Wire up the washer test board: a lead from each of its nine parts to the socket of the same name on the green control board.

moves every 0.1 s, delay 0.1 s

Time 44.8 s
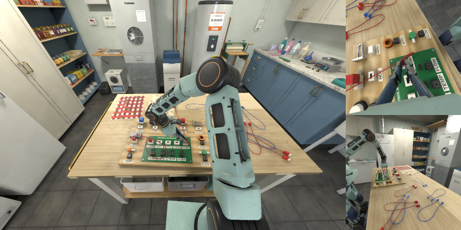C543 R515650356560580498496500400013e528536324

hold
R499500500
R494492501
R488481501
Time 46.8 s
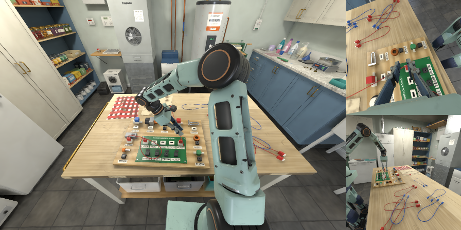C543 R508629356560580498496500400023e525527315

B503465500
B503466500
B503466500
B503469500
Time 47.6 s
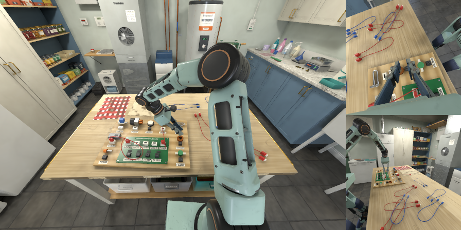C543 R507629356559580498496500400023e526527315

B501495500
hold
hold
hold
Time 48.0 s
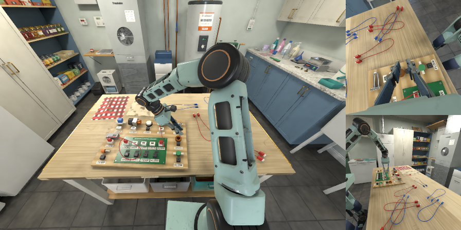C543 R507629356559580498496500400023e527527315

hold
R495500510505503502513
R490500522510506505500
R486500532514509507500
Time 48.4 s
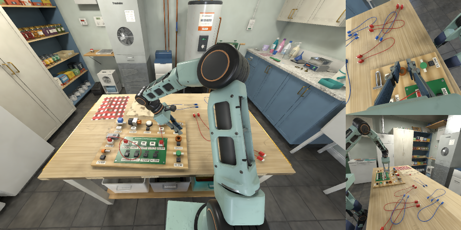C543 R506629359558582500493505400029e527527315

R483499539517512509500
R481499542518513510500
R480500543518513511500
R480501543518513512500e499506506
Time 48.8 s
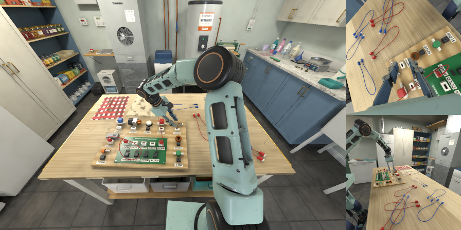C543 R498628376547587512473527407036e525528316

R480500543518513512500e499506506
R481500544518513513500e498507506
R480500543517514514500e498508506
R480500543516514515500
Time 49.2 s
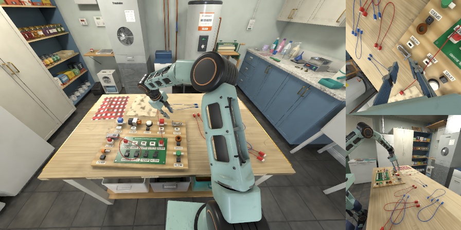C543 R490628395535590526449541424036e524531320

R480502544516513515500
R481503543515513515500
R480505543514514517500
R480507542514513517500
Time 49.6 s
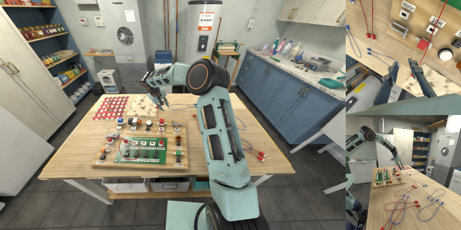C543 R481629414521589540426542447036e521536323

R481509543514513518500
R481510542513513518500
R481511543512513519500e496523514
R481513543511512520500
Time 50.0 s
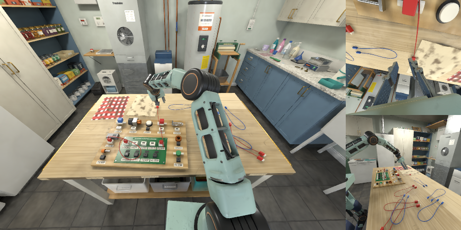C543 R473633433508584554408527471036e518544328

R482515542511511520500
R484521536509510517500
R486528528507507513500
R493529517504504507500
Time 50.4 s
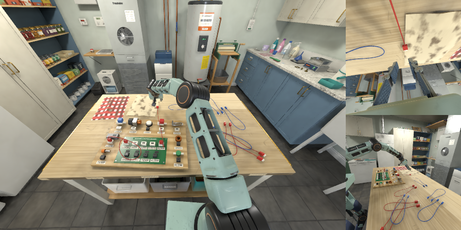C543 R466641449496577564401504489036e515557335

R498523507502501503500
R499513502
hold
R500501500
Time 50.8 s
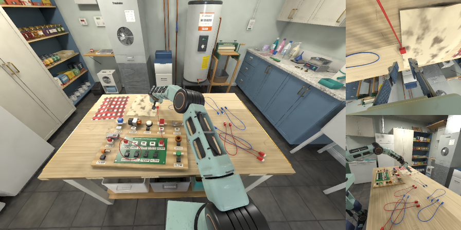C543 R464648453494575566400500491036e513565337

hold
R500502500
R497511498
R494520497
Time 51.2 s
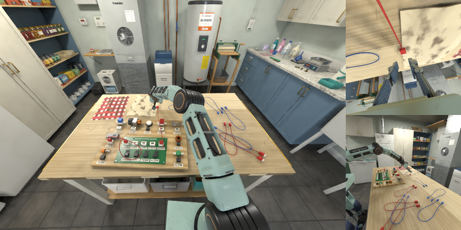C543 R464649453494575566400500491036e512566337

R494524500
R498521503
R500517502
R500511502
